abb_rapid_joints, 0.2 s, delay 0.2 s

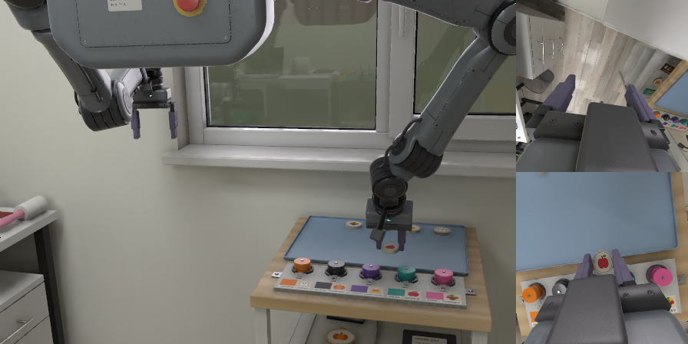R joints 49 68 -124 107 15 -42 101, 322 -380 68, 50 -8 -86, -16 -99 0, 38. L joints 34 -5 11 73 -32 -109 25, 599 229 264, 0 0 -100, 0 -100 0, 94. Torso joints 699. Base. Camera -943 -260 586, 95 13 -27, 12 -99 -4
T_ROB_R: MoveAbsJ [49.0,67.6,-123.5,107.2,15.0,-42.4,100.8], vmax, fine, tool0;
T_ROB_R: g_MoveTo 38.0;
T_ROB_L: MoveAbsJ [34.0,-5.1,10.6,73.3,-32.4,-109.0,24.8], vmax, fine, tool0;
T_ROB_L: g_MoveTo 94.0;
Set_torso [699.2];
Set_base [0.0,0.0,0.0];

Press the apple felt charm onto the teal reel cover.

T_ROB_R: MoveAbsJ [39.1,72.5,-121.8,107.8,26.3,-38.2,92.2], vmax, fine, tool0;
T_ROB_R: g_MoveTo 36.0;
T_ROB_L: MoveAbsJ [34.0,-5.0,10.6,73.2,-32.4,-109.0,24.9], vmax, fine, tool0;
Set_base [0.0,-0.1,0.0];
